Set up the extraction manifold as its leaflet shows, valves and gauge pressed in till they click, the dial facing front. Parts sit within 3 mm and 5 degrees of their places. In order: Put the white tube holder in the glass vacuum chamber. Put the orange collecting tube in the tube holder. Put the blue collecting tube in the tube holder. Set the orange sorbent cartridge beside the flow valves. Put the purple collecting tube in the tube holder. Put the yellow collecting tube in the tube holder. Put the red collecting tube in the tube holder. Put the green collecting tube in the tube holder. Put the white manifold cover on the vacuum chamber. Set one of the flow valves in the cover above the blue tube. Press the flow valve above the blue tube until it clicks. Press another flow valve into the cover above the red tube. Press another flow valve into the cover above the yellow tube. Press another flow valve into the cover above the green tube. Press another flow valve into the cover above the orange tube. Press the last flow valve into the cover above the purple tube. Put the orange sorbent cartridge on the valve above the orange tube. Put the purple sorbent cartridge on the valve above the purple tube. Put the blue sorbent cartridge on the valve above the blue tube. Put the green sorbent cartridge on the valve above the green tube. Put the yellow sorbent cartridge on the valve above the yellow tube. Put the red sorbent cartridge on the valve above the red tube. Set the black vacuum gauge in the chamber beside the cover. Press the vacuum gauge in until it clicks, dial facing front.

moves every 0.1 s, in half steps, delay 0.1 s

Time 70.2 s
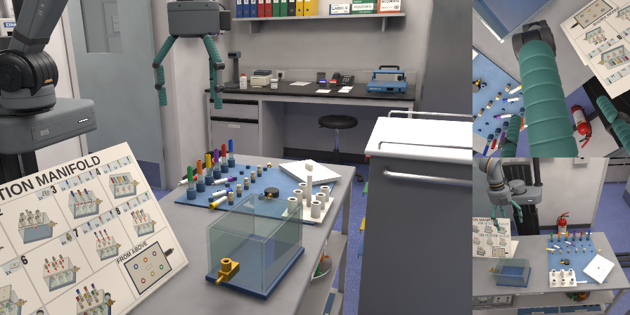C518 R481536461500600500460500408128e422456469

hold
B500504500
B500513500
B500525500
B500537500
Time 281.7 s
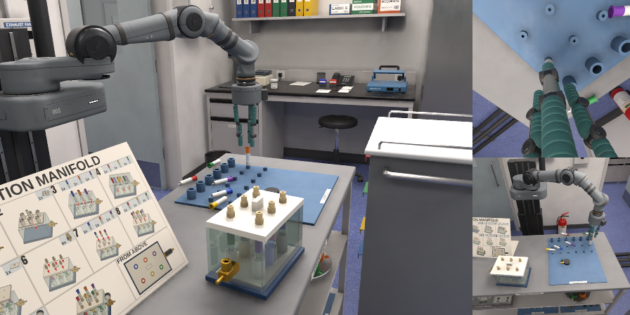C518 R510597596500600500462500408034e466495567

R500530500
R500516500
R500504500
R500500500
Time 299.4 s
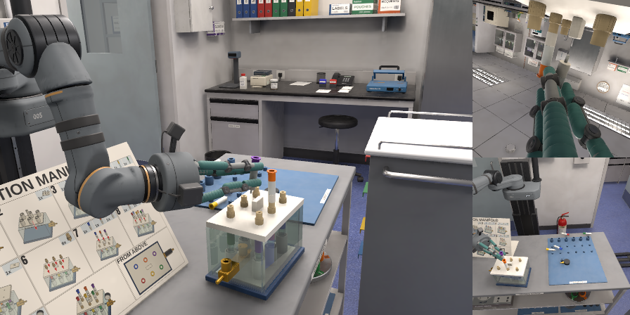C518 R507566437585513551462582543022e426503416

R506518450500510482500
R504518476500506490500
R502508494
hold
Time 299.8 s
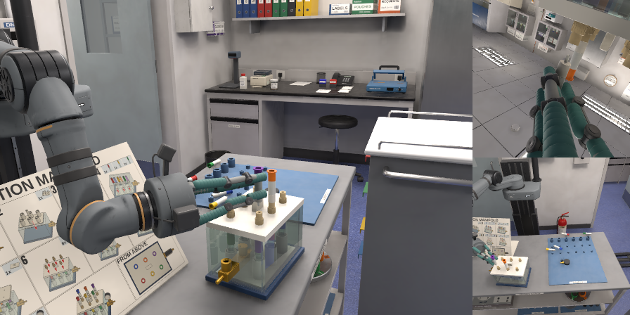C518 R508568425589500546478587544022e423516412

hold
hold
R502508502
R502516502502500500500
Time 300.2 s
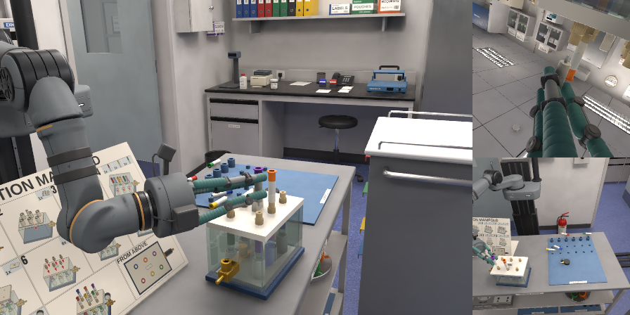C518 R508568425589500545477587544022e423516412

R502520502
R500520500
R500520500500502502500
R500516498
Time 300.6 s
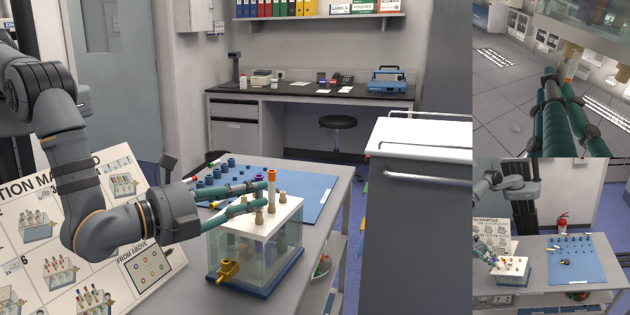C518 R508572426589500546477586545022e423520413

R500510500
R500504500
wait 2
R500502500500500500510
hold
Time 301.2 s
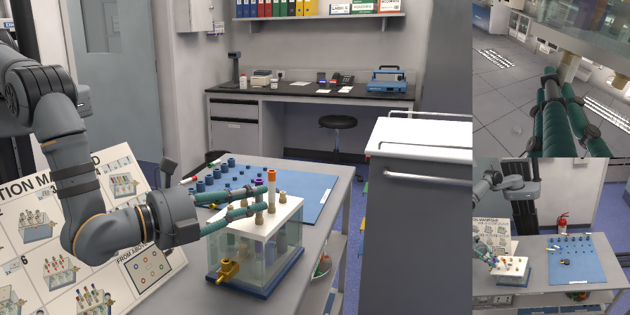C518 R508574426589500545477586545022e423522413

hold
hold
hold
hold
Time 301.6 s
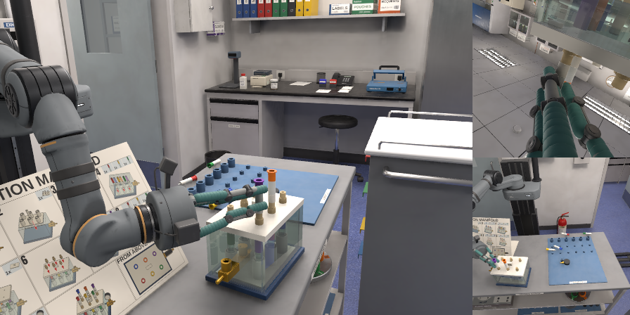C518 R508574426589500545478586545022e423522413

hold
hold
hold
hold
R480492490
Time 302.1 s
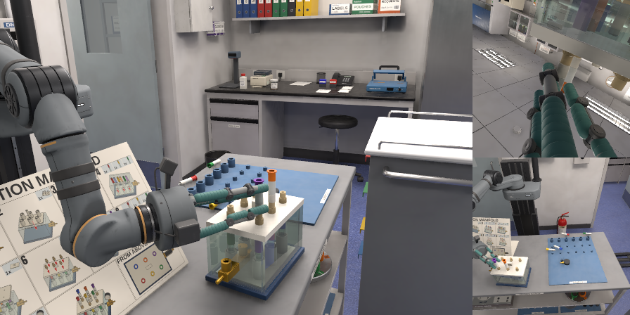C518 R508574426589500545477586545033e423522413

R462482482498498500500
R460466484492490498500
R472458498486482496493
R486476524480476494500
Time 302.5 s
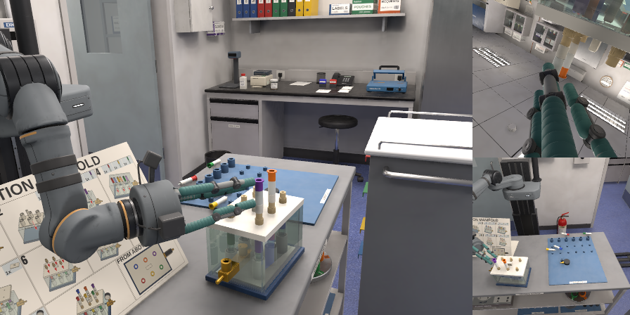C518 R502570423588501547477587542033e419517410

R492498548476472494500
R494510558476470492500
R494514554476470492500
R494518550476472494500e512512516
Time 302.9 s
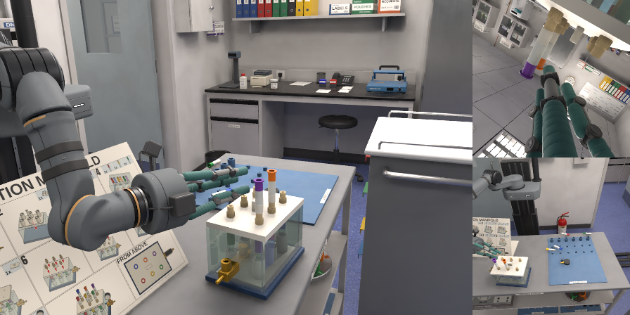C518 R499568433576507565475595519026e420515410

R494518548476472494500
R494516546476472494500
R496516546476472494500
R496516544478470494500
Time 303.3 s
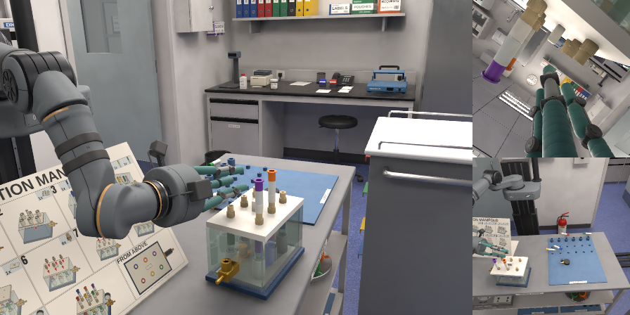C518 R498571442563516576477597499026e423516414

R494516542478470492500
R494514540478472490500
R494512540480472488500
R494512538482470486500
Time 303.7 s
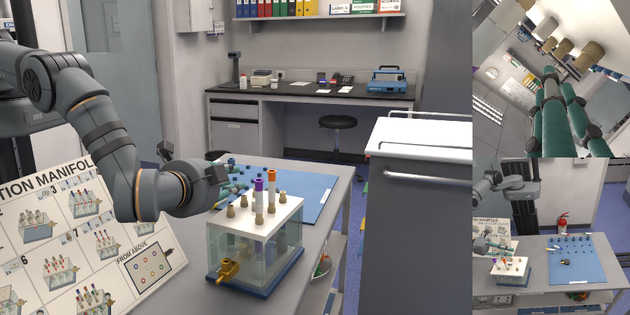C518 R497575452544527585487596476026e429517418

R494514536484470486500
R496514536484470486500
R496514536482470486500
R496512536482470486500
